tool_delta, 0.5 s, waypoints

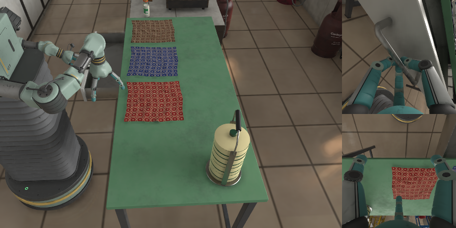R -297 846 929, 0 100 0, 45 0 89, 142, tips 0 -82 147, 71 41 146, -71 41 147. L -574 1140 1480, 82 57 5, 57 -82 2, 0, tips 0 11 146, 5 -3 145, -5 -3 145. Base. Camera 1847, 1 74 67, 100 -1 0

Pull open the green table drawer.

R500499500500500500500t500500500i499500501m500500500 L498489482500500500530t500475484i471517472m529517472 B500500500
